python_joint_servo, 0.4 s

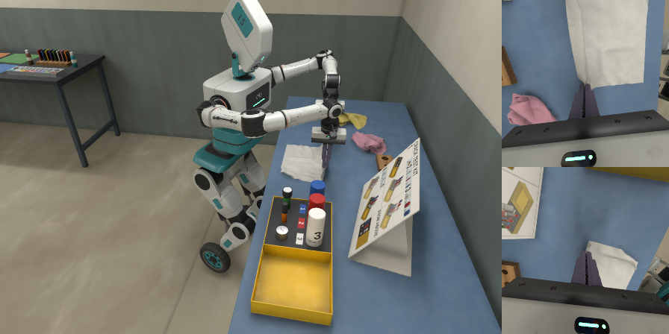R joints 105 23 -98 78 -74 89 -57, 526 -99 90, 0 6 -100, -94 -35 -2, 2. L joints 110 38 -99 106 -75 86 -3, 439 139 90, 4 -5 -100, -94 -35 -2, 2. Torso joints 279. Base. Camera 886 -1249 888, -44 70 -57, 85 53 -1
right.servo_j([1.832, 0.404, -1.704, 1.354, -1.293, 1.546, -0.990])
right.gripper.move(0.002)
left.servo_j([1.922, 0.671, -1.734, 1.850, -1.306, 1.493, -0.060])
left.gripper.move(0.002)
torso.move(0.279)
base.move(0.000, 0.000, 0.000)

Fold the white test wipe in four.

right.servo_j([1.916, 0.519, -1.647, 1.541, -1.235, 1.597, -0.900])
right.gripper.move(0.004)
left.servo_j([2.017, 0.691, -1.656, 1.969, -1.216, 1.551, 0.059])
left.gripper.move(0.006)
